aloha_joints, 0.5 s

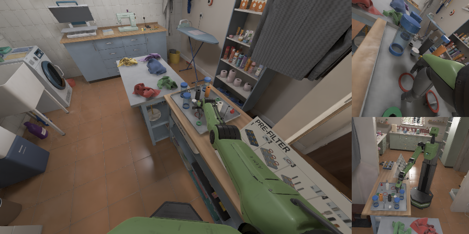R joints 57 -2 23 -42 -2, 747 -125 18, 0 0 -100, 100 6 0, 44, tips 15 6 125, 15 87 125, 6 44 74, -10 40 66. Torso joints 731. Base. Head 4 48. Camera 127 5 665, 66 5 -75, 7 -100 0
[0.990, -0.039, 0.398, -0.741, -0.036, 0.46, 0.015, 0.006, 0.125, 0.015, 0.087, 0.125, 0.006, 0.044, 0.074, -0.010, 0.040, 0.066, 0.731, 0.000, 0.000, 0.000, 0.071, 0.845]

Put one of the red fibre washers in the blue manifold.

[0.995, -0.038, 0.383, -0.733, -0.036, 0.29, 0.015, 0.017, 0.125, 0.015, 0.075, 0.125, 0.006, 0.044, 0.075, -0.010, 0.040, 0.066, 0.731, 0.000, 0.000, 0.000, 0.071, 0.845]
